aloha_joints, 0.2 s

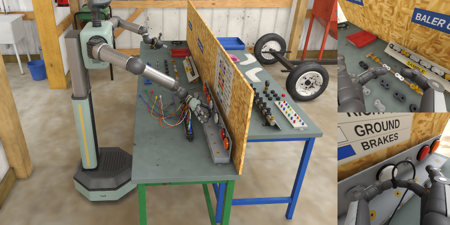R joints 88 46 -124 73 -17 -51 -131, 779 -505 119, 75 -53 -39, -57 -82 1, 7, tips 0 -12 131, 23 78 145, 0 13 132, -23 81 144. L joints 65 87 -76 125 -42 -63 -134, 563 516 226, 73 50 -47, 57 -82 1, 25, tips 0 23 129, 23 -102 129, 0 -20 131, -23 -103 129. Torso joints 822. Base. Camera 429 -2123 1057, 5 87 -49, 100 -5 0
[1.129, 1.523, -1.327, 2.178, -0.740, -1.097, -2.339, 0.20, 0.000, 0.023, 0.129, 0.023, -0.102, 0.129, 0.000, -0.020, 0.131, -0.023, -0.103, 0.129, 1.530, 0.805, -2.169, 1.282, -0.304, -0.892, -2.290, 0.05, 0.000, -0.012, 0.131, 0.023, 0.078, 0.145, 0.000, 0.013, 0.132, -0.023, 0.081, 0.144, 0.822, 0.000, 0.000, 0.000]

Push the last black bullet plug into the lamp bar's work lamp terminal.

[1.129, 1.524, -1.327, 2.179, -0.737, -1.097, -2.340, 0.20, 0.000, 0.023, 0.129, 0.023, -0.102, 0.129, 0.000, -0.020, 0.130, -0.023, -0.103, 0.129, 1.521, 0.800, -2.179, 1.275, -0.283, -0.892, -2.290, 0.00, 0.000, 0.012, 0.109, 0.023, 0.078, 0.145, 0.000, -0.023, 0.099, -0.023, 0.081, 0.144, 0.822, 0.000, 0.000, 0.000]
